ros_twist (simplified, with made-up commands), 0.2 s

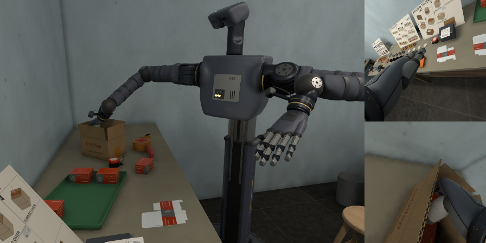R 321 -668 894, 0 0 -100, 12 -99 0, 81, tips 15 1 125, 21 99 126, 3 96 126, -13 96 121, -28 96 106. L 440 302 1062, 5 -1 -100, -98 21 -5, 29, tips 56 -104 74, 27 -144 97, 5 -153 102, -17 -145 97, -40 -124 84. Base. Camera 1092 430 1320, -80 -54 -25, -56 83 1

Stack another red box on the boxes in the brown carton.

right_twist: {linear: {x: -0.001, y: -0.001, z: -0.003}, angular: {x: 0.00, y: 0.00, z: 0.00}}
right_gripper: {position: 0.084}
right_thumb: {thumb_x: -0.002, thumb_y: -0.030, thumb_z: -0.001}
right_index: {index_x: 0.000, index_y: 0.023, index_z: -0.007}
right_middle: {middle_x: 0.000, middle_y: 0.017, middle_z: 0.000}
right_ring: {ring_x: 0.000, ring_y: 0.015, ring_z: -0.002}
right_little: {little_x: 0.000, little_y: 0.006, little_z: -0.007}
left_twist: {linear: {x: 0.000, y: 0.000, z: 0.000}, angular: {x: 0.00, y: 0.00, z: 0.00}}
left_gripper: {position: 0.030}
left_thumb: {thumb_x: 0.000, thumb_y: 0.000, thumb_z: 0.000}
left_index: {index_x: 0.000, index_y: 0.000, index_z: 0.000}
left_middle: {middle_x: 0.000, middle_y: 0.000, middle_z: 0.000}
left_ring: {ring_x: 0.000, ring_y: 0.000, ring_z: 0.000}
left_little: {little_x: 0.000, little_y: 0.000, little_z: 0.000}
cmd_vel: {linear: {x: 0.000, y: 0.000}, angular: {z: 0.00}}
